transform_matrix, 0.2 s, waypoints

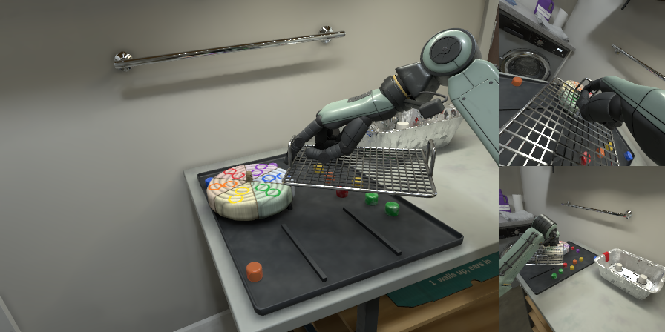R 440 299 114, 8 25 -96, 35 90 27, 0, tips 41 93 113, 37 132 145, 7 48 77, -14 45 71. Camera -122 405 386, 91 7 -41, 3 -99 -10
matrix: -0.933 0.350 0.084 0.440 0.360 0.898 0.254 0.299 0.013 0.267 -0.964 0.114; gripper: 0.000; thumb: 0.041 0.093 0.113; index: 0.037 0.132 0.145; middle: 0.007 0.048 0.077; ring: -0.014 0.045 0.071

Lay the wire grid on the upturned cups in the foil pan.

matrix: -0.690 0.699 0.187 0.512 0.724 0.666 0.180 0.241 0.002 0.260 -0.966 0.114; thumb: 0.041 0.093 0.114; index: 0.037 0.129 0.146; middle: 0.007 0.048 0.078; ring: -0.014 0.045 0.072
